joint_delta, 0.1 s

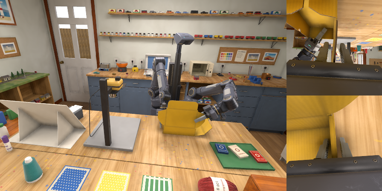R joints -43 34 -34 107 -29 17 38, 554 -119 24, 57 0 -82, 0 -100 -1, 28. L joints 22 51 47 61 -1 71 98, 601 79 133, 2 -82 -58, 100 -1 4, 28. Torso joints 404. Base. Camera 1434 -185 627, -92 -9 -39, -11 99 3

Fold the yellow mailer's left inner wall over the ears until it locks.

R576495591435549621429540 L498500500498500501501505 B500500500
